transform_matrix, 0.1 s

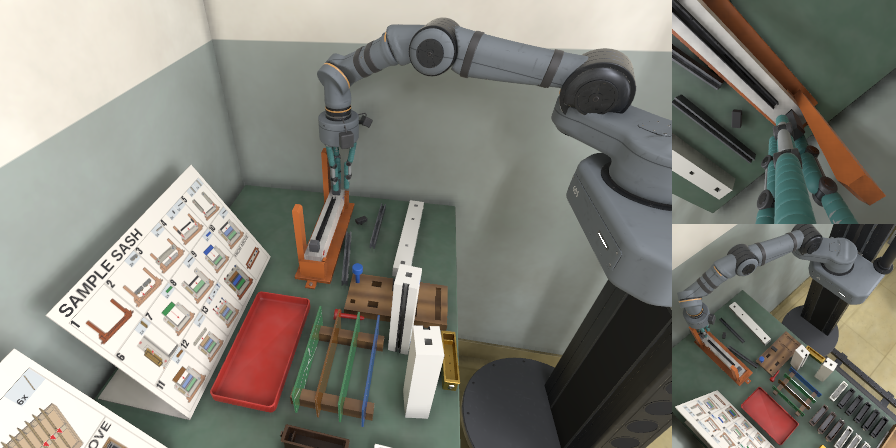R 624 -297 864, 0 0 -100, 100 -7 0, 20. Base. Camera 478 600 1468, 14 -76 -64, -99 -15 -3
matrix: 0.071 0.997 0.003 0.624 0.998 -0.071 0.000 -0.297 0.000 0.003 -1.000 0.864; gripper: 0.020
base: 0.000 0.000 0.000

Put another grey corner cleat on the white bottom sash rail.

matrix: 0.071 0.998 0.003 0.624 0.998 -0.071 0.000 -0.297 0.000 0.003 -1.000 0.855; gripper: 0.017
